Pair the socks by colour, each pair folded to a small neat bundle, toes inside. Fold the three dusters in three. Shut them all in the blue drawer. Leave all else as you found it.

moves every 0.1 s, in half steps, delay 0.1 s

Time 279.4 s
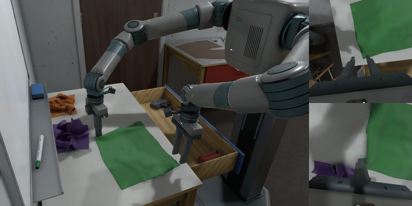C530 R445671472500600500558500419000e483569541 L532658425490599495457500590044e574551363

hold
L491500516501500498493
L478502534501500498487
L464504556502500496500
L452504573502500496494
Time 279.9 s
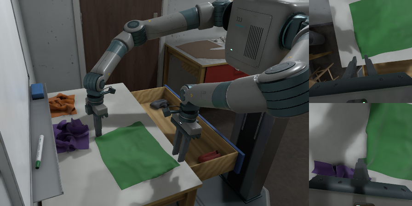C530 R445671472500600500558500419000e483569541 L530658427491600495457500590031e570552366

L442504586502500495500e424514571
L435504596502500495493e420514582
L430506603502500495500e417516594
L428506608504500495494e421520598
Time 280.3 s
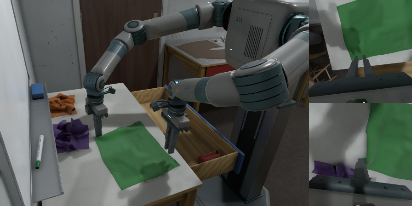C530 R445671472500600500558500419000e483569541 L520659440494600497457501590018e558554378

L428508608504500495500
L428508608504500495496
L431508601502500495500
L437510592502500495493
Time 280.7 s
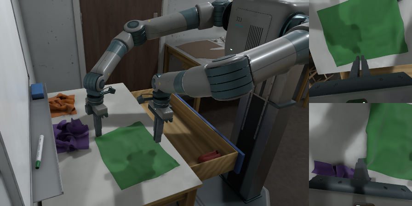C530 R445671472500600500558500419000e483568541 L508661457498600498457501590007e547558394

L445510580e461524583
L455512566e467518573
L464516552502500501500
L471520542
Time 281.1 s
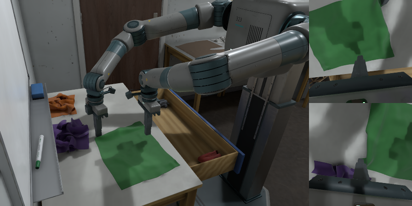C530 R445671472500600500558499419000e483568541 L499663470501600499457501590000e541561406

L476526535
L478530530
L482532527
L484532521
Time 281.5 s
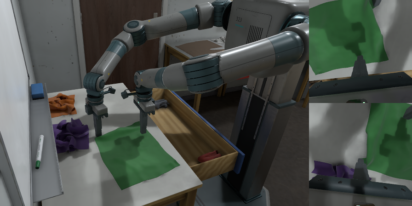C530 R445671472500600500558499419000e483569541 L495667475501600500457501590000e539565413

L488526517
L492520512
L497510507
L505506504
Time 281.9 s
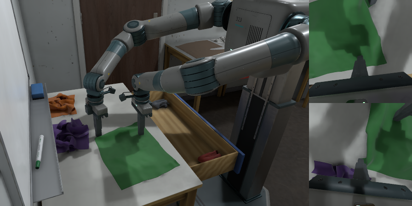C530 R445671472500600499558499419000e483569541 L493671478500600500457501590000e538568416

L512504503
L519504502
L525504502
L530504502
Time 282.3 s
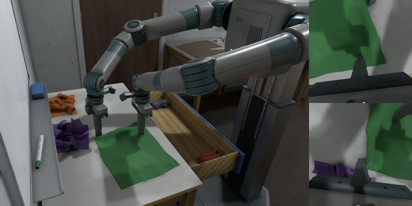C530 R445671472500600499558499419000e483569541 L494671479500600500457500590000e539568415

L530504500
L530504500
L530504500
L530504500
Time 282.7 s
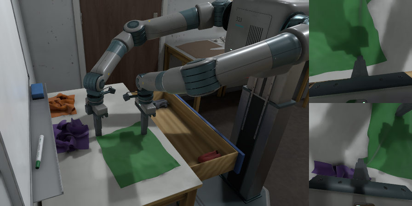C530 R445671472500600499558499419000e483569541 L498671479499600500457500590000e539568414

L526504501e502500496
L522504501
hold
hold
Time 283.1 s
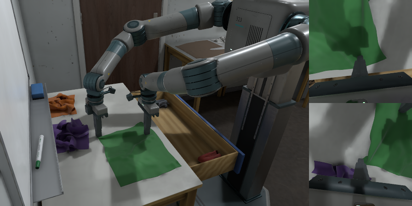C530 R445671472500600500558499419000e483568541 L501671479499600500457500590000e539567413

L509504500
hold
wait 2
R500502504502496501500
R497502507502490501500
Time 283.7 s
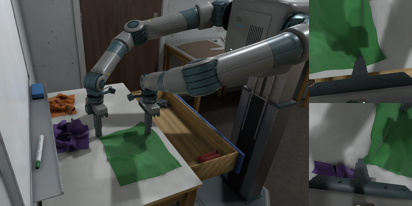C530 R445671472500600500558499419000e483568541 L501671479500600500457500590000e539567413

R493502510502484501500
R492502514500480500500
R489502515500476500500
R488502517499472502500
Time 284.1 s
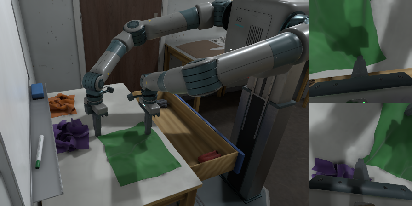C530 R444671474500600500566500425000e483569541 L501671479500600500457500590000e539567413

R488502517499470502500
R488502517502470501500
R489502515502472501500
R490502513502474501500
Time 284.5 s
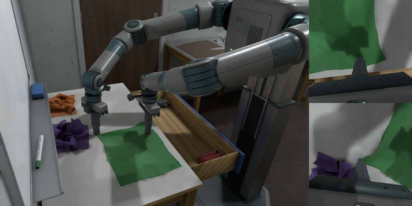C530 R442671476500600500577500437000e483569542 L501671479500600500457500590000e539567413

R493502510
R496502509499490502500
hold
hold
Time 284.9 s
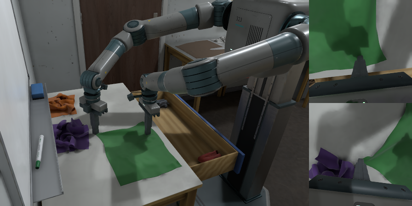C530 R441671477500600500582500443000e483569543 L501671479500600500457500590000e539567413

hold
R501502503502500501500
hold
hold
R502492501500502500510 L505492498500500500510
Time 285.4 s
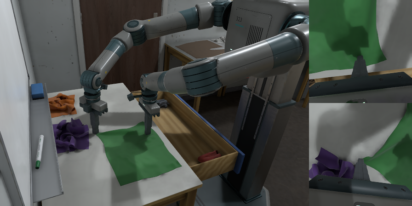C530 R441671477500600500582500443000e483569543 L501671479500600500457500590000e539567413

R502484501500506500508 L504480500500500500509
R504472500500510500500 L502468501
R508466497500514500508 L501460503500500500506
R512466497500520500500 L499466506
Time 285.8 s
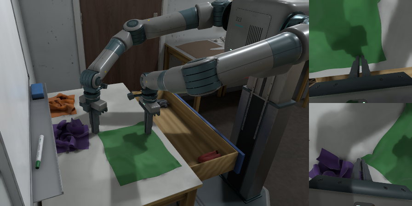C530 R440669478500600500581500441009e482567545 L501669480500600500457500590008e539565412

R516472494500524500508 L498474514500500500508
R517476490500530500500 L495482526
R521478487500536500508 L493484536500500500507
R526480485500542500500 L491488544e485498544
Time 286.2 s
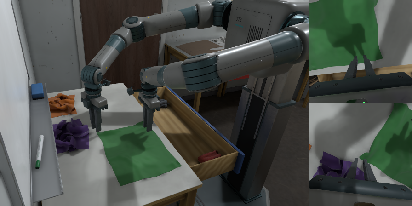C530 R442665477500600500572500430030e481564546 L500665482500600500457500590031e538564415

R529482484500544500508 L489490550500500500508
R529484484500544500500 L489490550
R526486485500540500508 L490492548500500500507
R524488486500534500500 L493494541
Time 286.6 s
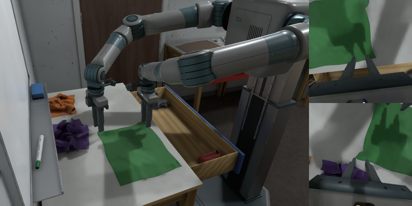C530 R446663474500600500553500415046e481563546 L498663490500600500457500590046e536563422

R520490489500526500500 L493494530
R514492493500516500500 L497496521
hold
hold
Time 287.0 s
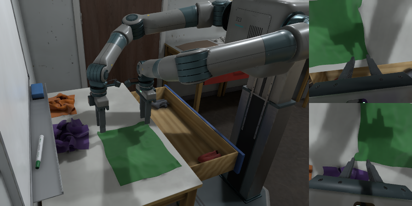C530 R449661473500600500541500409046e481562546 L497663495500600500457501590045e535564426

hold
hold
L503498499
hold
R505498498
L502498496
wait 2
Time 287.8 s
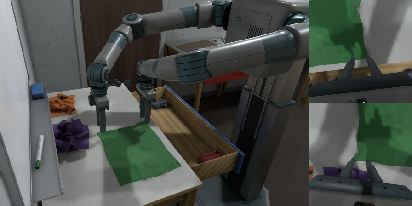C530 R449661473500600500540500408046e481562546 L497663495500600500457500590045e535564426

R503498499
hold
hold
R501514503500502500493 L502512505500500500494
R499530508500500500486 L501526513500500500486
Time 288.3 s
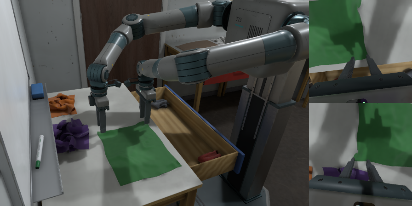C530 R449662473500600500540500408039e481562546 L497663495500600500457500590039e535564426

R497544512 L501538518
R495546511 L500542520
R497540507 L501536512
R498530504 L503528508
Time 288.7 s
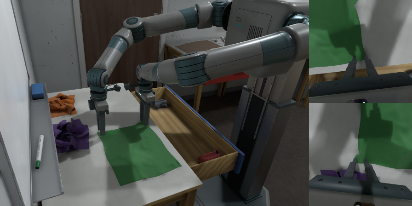C530 R448669474500600500540500408032e482567545 L496669498500600499457501590031e535569430

R502520501 L504520502e502514510
R504514500 L502512501e501506507
L503508499
hold
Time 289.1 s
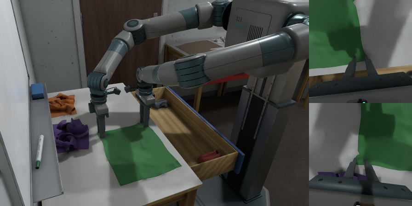C530 R448671474500600500540500408032e482568544 L497671498500600500457500590031e535570431

R502504501
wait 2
R503504499500500500493 L503508497500500500494
R503504497500500500490 L504508495500500500490
R504504495 L505508494
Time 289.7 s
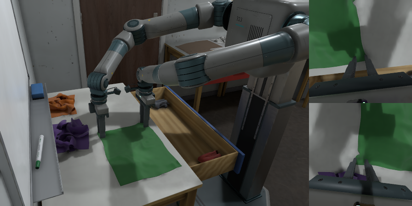C530 R448671474500600500540500408022e482568544 L496671498500600500457500590022e535570431

R506504492500500500492 L507508490500500500492
R507504490 L508508488
R509504489500500500496 L508508486500500500495
R509504489 L509508484
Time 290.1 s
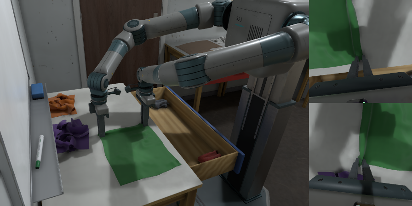C530 R448671473500600500540500408011e483568543 L497671498500600500457500590010e535570429

R509504489500500500496 L508508486498500499497
R508504488 L508508486
R507504490500500500495 L507508485
R506504492 L507508485
